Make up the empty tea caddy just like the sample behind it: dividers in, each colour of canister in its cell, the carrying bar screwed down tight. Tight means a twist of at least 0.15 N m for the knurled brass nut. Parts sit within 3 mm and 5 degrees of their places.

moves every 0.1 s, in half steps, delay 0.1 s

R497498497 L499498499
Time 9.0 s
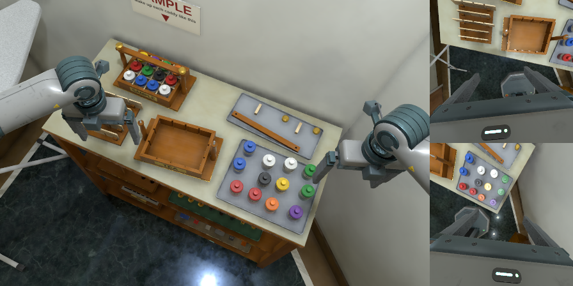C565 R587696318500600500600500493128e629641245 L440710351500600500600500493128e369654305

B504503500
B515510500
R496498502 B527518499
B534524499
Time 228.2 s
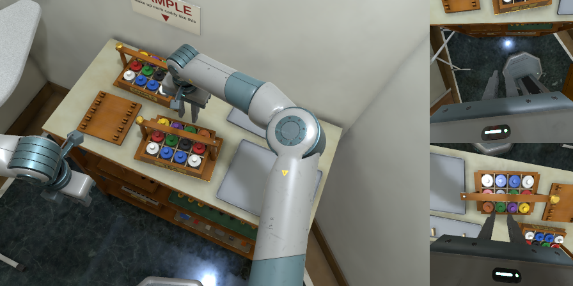C565 R491736383500600500407500537034e547649323 L427714309500600500596500471017e343650311

R561510500500454500500
R562510501500454500500
R562510501500454500500
R561510500500454500500
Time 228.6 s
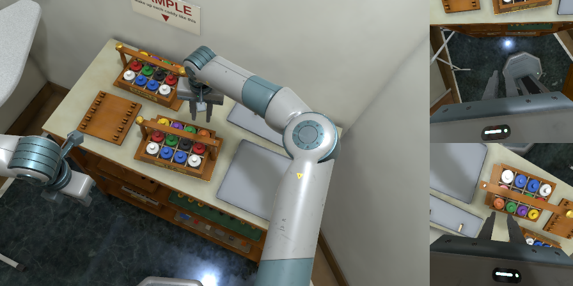C565 R501738384500600500401500510034e556652321 L427714309500600500596500471017e343650311

R561510500500454500500
R559510502500454500500
R561510503500454500500
R559508502501454499500e531512491
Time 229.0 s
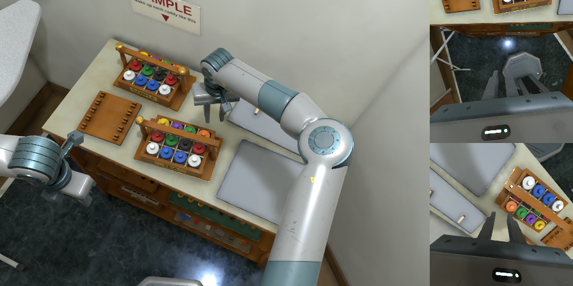C565 R511740384500600500402500483034e563655320 L427714309500600500596500471017e343650311

R561508503501454499500
R559508502501454499500
R559510502500454500500
R561510500500454500500
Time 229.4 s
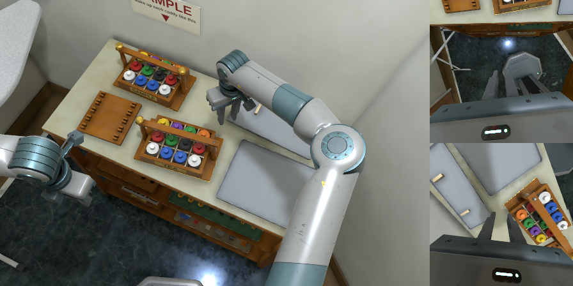C565 R521742385500600501410500456034e570657317 L427714309500600500596500471017e343650311

R561510500500454500500
R561510500500454500500
R559510502500454500500
R559510502500454500500
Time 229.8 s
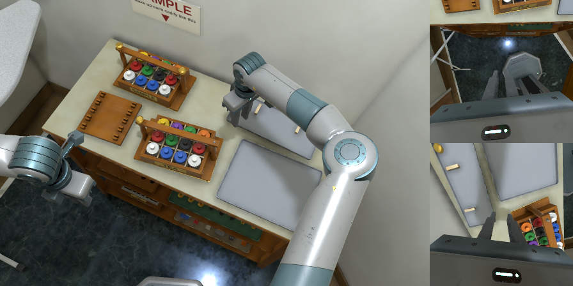C565 R532744386500600500426500433034e576660315 L427714309500600500596500471017e343650311

R559510502500452500500
R559510502500452500500
R559510502501454499500
R559508502501454499500
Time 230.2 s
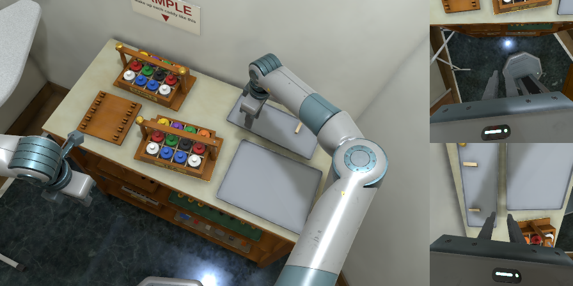C565 R542746386499600500447500415034e582663312 L427714309500600500596500471017e343650311

R559508502500454500500
R559510502500454500500
R559510502500454500500
R559510502501454499500e513512495
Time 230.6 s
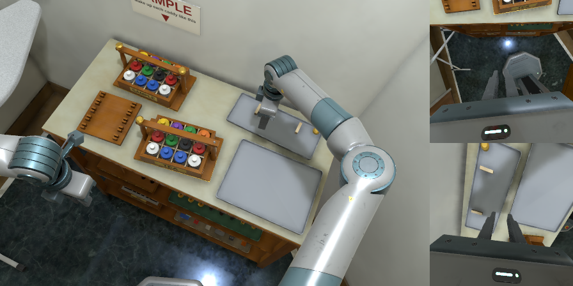C565 R552748387499600500472500404034e586665310 L427714309500600500596500471017e343650311

R559508502500454497500
R559510502500454497500
R558510500500454500500
R555510500500456500500
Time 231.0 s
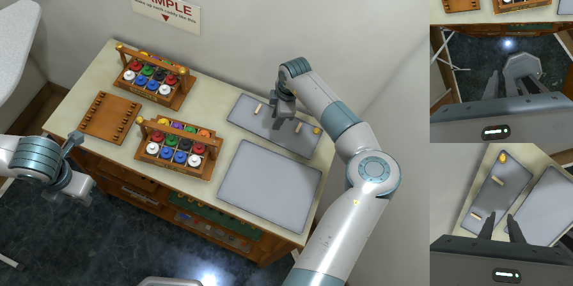C565 R562750388500600500500500400034e589667308 L427714309500600500596500471017e343650311

R540506499500470500500
R520502500500484500500
hold
hold
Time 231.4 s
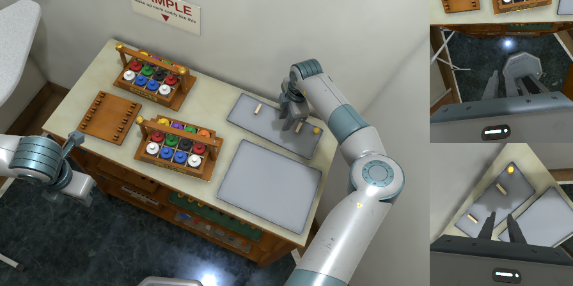C565 R569752388500600500517500401034e591669307 L427714309500600500596500471017e343650311

hold
hold
R500496497
hold
R497496497
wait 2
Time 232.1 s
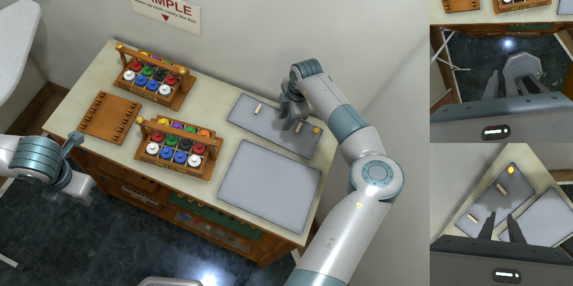C565 R569751388500600500517500401034e591669307 L427714309500600500596500471017e343650311

R499498499
hold
hold
R518502498500484500500
R538506501500468500500
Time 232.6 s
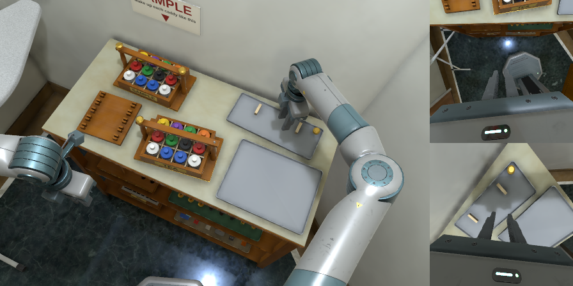C565 R568751388500600500517500401034e591669307 L427714309500600500596500471017e343650311

R555508500500458500500
R559510502501456499500
R559510502501454499500
R559510502501454499500
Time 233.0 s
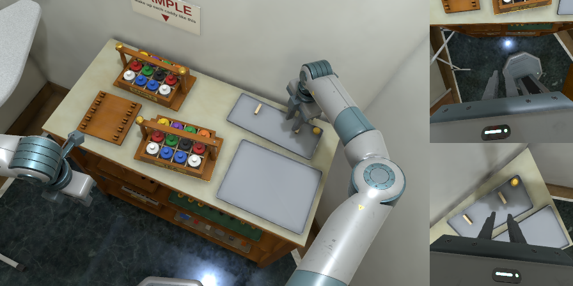C565 R577753389500600500540500408034e593671306 L427714309500600500596500471017e343650311

R559510502500454500500
R558512500500454500500
R558514500500454500500
R559516502501454499500
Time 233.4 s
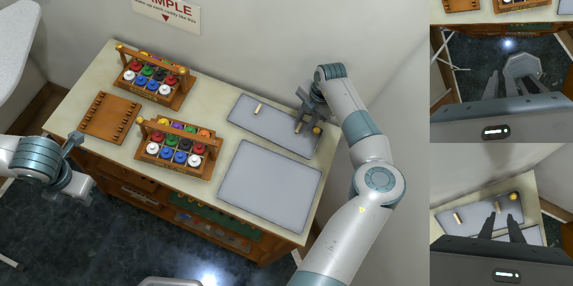C565 R588756389500600500564500423034e594674305 L427714309500600500596500471017e343650311

R564522503501456499500
R565530501501460499500
R554536502500470500500
R537536499501482499500
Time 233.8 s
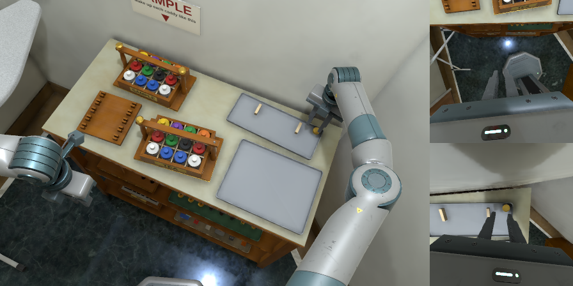C565 R599760390499600500581500441034e594678305 L427714309500600500596500471017e343650311

R518526498
R507512498501496499500
hold
hold
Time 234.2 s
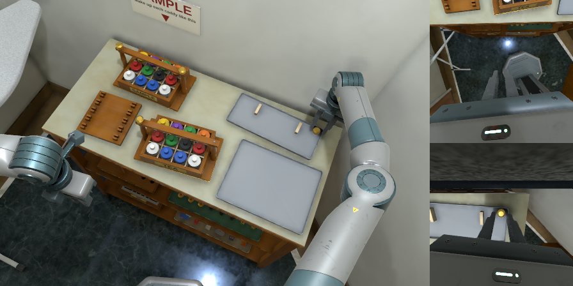C565 R602765390500600500584501446034e593682306 L427714309500600500596500471017e343650311

hold
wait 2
R500504497
R500510497499502499500
R499516499
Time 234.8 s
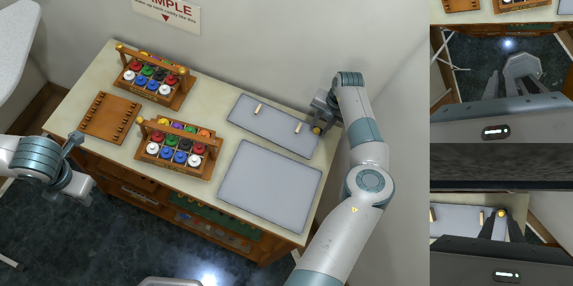C565 R602765390500600500584500446034e593682306 L427714309500600500596500471017e343650311

R499516499
R497514497
R497510497
hold
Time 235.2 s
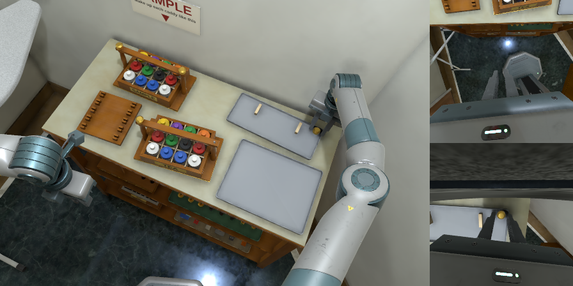C565 R602768390500600499584500446034e591684307 L427714310500600500596500471017e343650311

R497502497
R494500500
R489498503
R485496507
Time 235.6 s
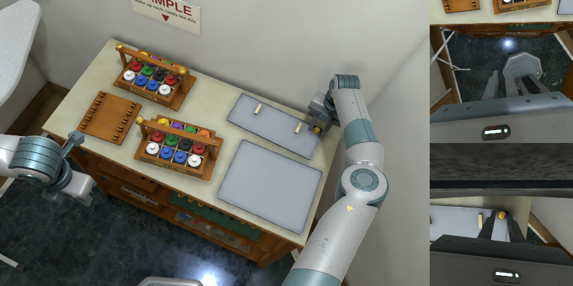C565 R602769391500600500584500446034e591685307 L427714309500600500596500471017e343650311

R482496507
R482498507
R483498506
hold
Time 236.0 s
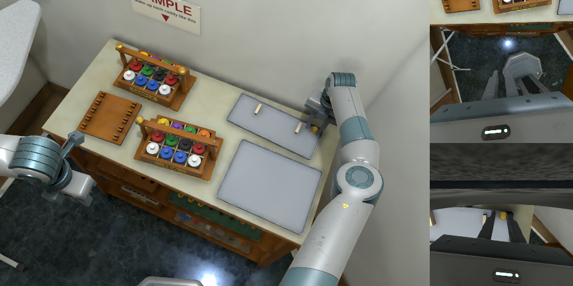C565 R599769392500600500584500446034e589685309 L427714309500600500596500471017e343650311

hold
R501496496
R505496491
hold
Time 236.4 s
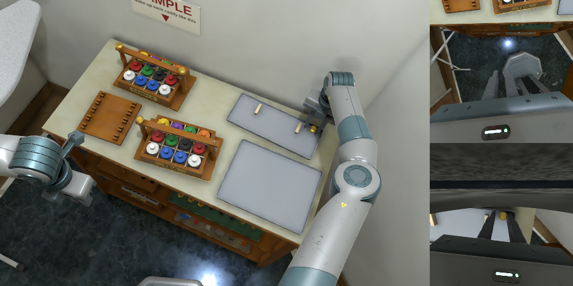C565 R598769393500600500584500446034e588685310 L427714309500600500596500471017e343650311

hold
R500498497
hold
hold
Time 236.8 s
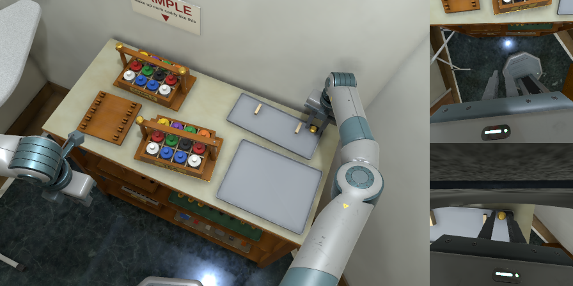C565 R599769392500600500584500446034e589685309 L427714309500600500596500471017e343650311

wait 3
R498498496
hold
hold
R497498494
R497500494501498501500
R498502493
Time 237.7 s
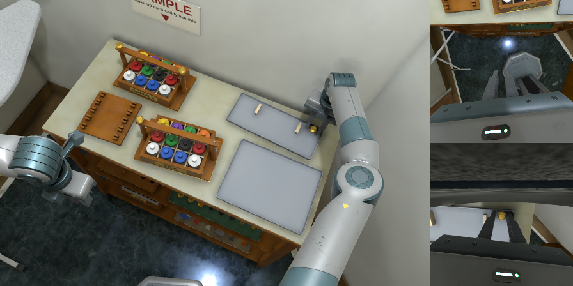C565 R599769392500600500584500446034e589685309 L427714309500600500596500471017e343650311

R498506496
R500508497
R500506497
hold
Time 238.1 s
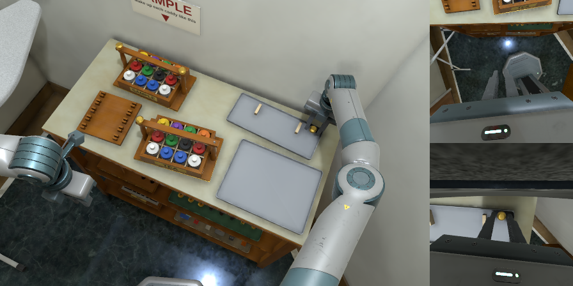C565 R599771392500600500584500446034e590686308 L427714309500600500596500471017e343650311

hold
R498498496501500499466
hold
hold
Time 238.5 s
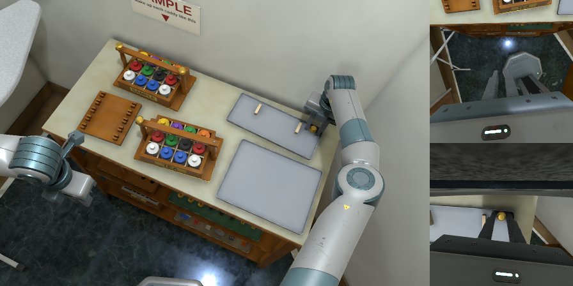C565 R599771392500600500585500447023e590686308 L427714309500600500596500471017e343650311

hold
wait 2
R497472497
R494448497
R474422489500496500500e507452496 Le501504501
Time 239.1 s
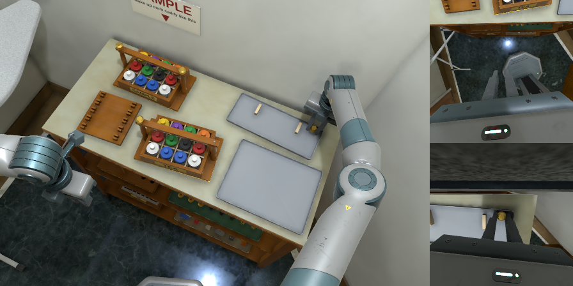C565 R599769392500600501584500446023e590685308 L427714310500600500596500471017e343650311

R447414480497490500500
R417420471499482501500
R399434461499476501500
R387448459499472501500
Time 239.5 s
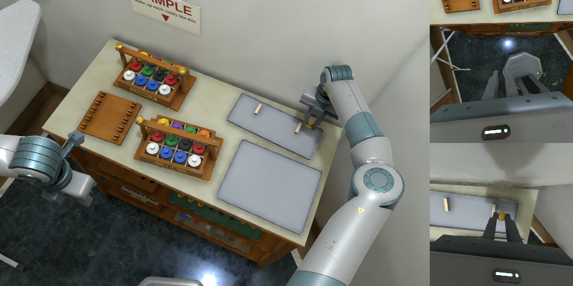C565 R590756389500600500588500452023e594676305 L427714309500600500596500471017e343650311

R383456457499470501500
R379460459499468501500
R379460459499468501500
R377460457499468501500e482472513
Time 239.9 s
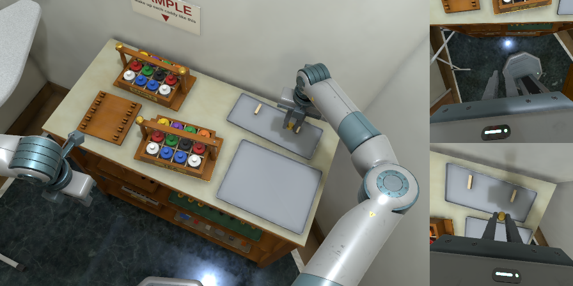C565 R570749382501600500595500469023e597670302 L427714309500600500596500471017e343650311

R377462457499468501500e478472515
R377462457499468501500e473470516
R379462459499468501500
R380462457499468501500
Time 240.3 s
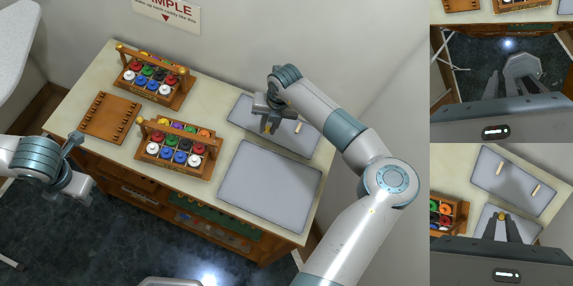C565 R550743376500600500599500487023e595664303 L427714309500600500596500471017e343650311

R380462457500468500500
R382464456500470500500
R382464459499470501500
R387470461499470501500e448480531
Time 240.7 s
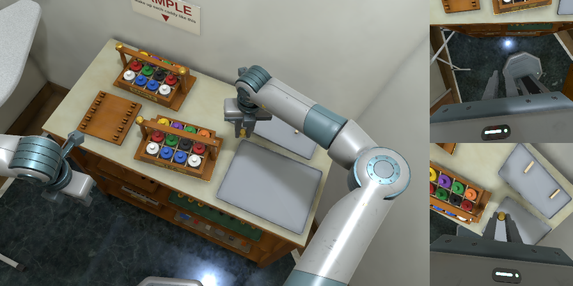C565 R529737369501600500600499505023e589660307 L427714309500600500596500471017e343650311

R396478464499472501500e445482531
R420492471500480500500
R443504479500488500500
R470506488
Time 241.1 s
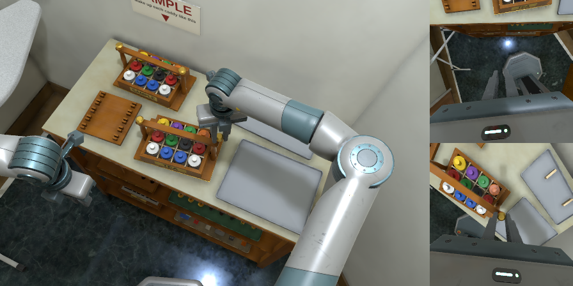C565 R513734363501600500598499520023e580657312 L427714309500600500596500471017e343650311

hold
hold
hold
hold
hold
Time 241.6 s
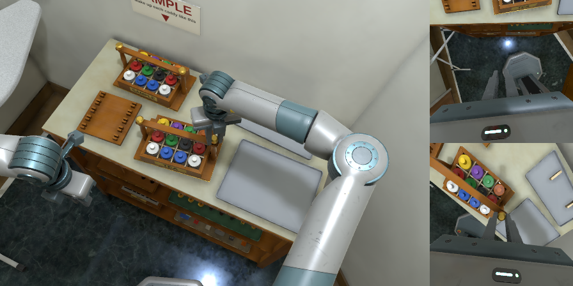C565 R510735363500600500598500522023e578657313 L427714309500600500596500471017e343650311

hold
R503500500
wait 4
R501498496
R501502496
R501506496
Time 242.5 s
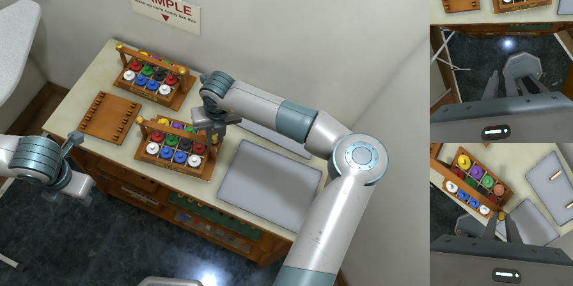C565 R510735363500600500598500521023e579657313 L427714309500600500596500471017e343650311

R500510497
R500510497
R500510497
R500508497
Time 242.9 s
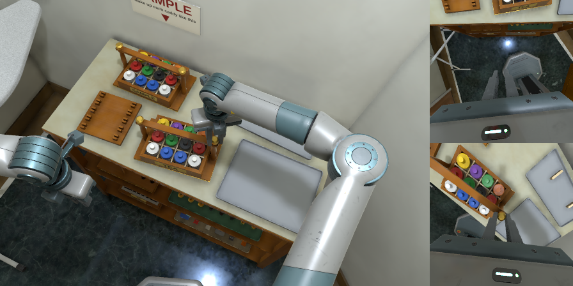C565 R510737363500600500598500521023e579658313 L427714309500600500596500471017e343650311

hold
R501500499
hold
hold
R500500497500544500500
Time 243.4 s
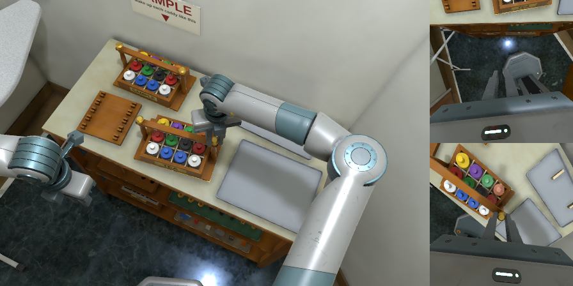C565 R510738362500600500598500522023e579659313 L427714309500600500596500471017e343650311

R499500499501588501500
R499500499501620501500e493488502
R499500499500628500500
R499500499500630500500
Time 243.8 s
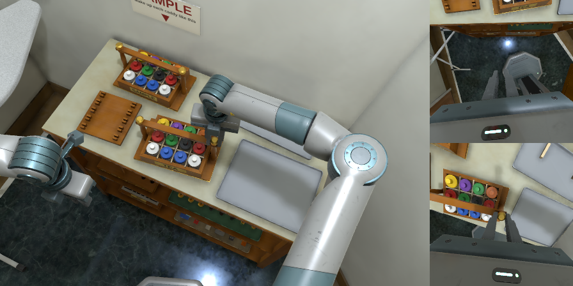C565 R510738362500600500596500473023e578658313 L427714309500600500596500471017e343650311

R499500501500632500500e490484502
R499500501500632500500
R499500501500632500500
R500500500500632500500e489482500
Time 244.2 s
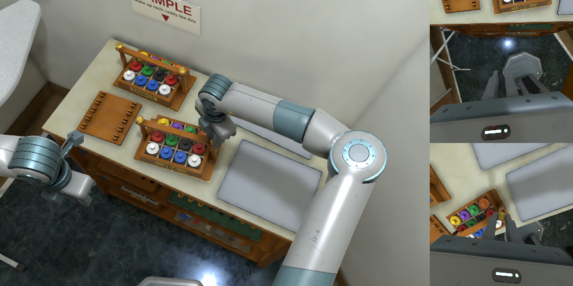C565 R509738363500600500549500413023e577655313 L427714309500600500596500471017e343650311

R501500501501632501500
R501500501500632500500
R501500501500632500500e489480500
R501500501500632500500
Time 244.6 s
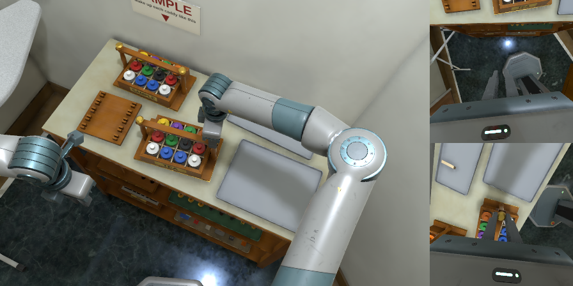C565 R509738363500600500473500404023e576651313 L427714309500600500596500471017e343650311

R503500500500632500500
R503500500500632500500e487478499
R503500500500632500500
R504500498500634500500
